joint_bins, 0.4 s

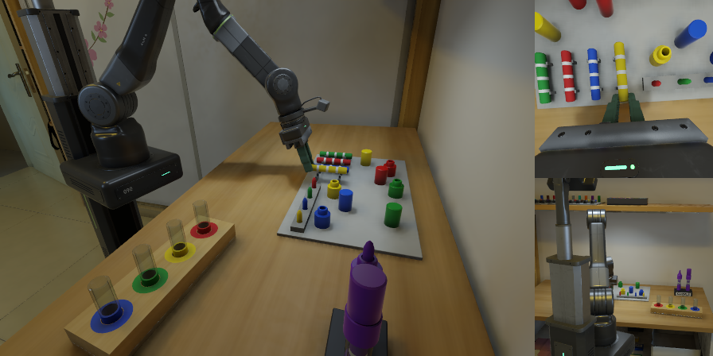R joints -32 47 90 -13 24 25, 589 228 51, 32 9 -94, 30 -95 1, 16. Torso joints 404. Base. Camera 934 -409 370, -55 71 -44, 81 59 -5

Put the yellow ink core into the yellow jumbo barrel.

143 112 110 138 202 73 24 128 128 128 128
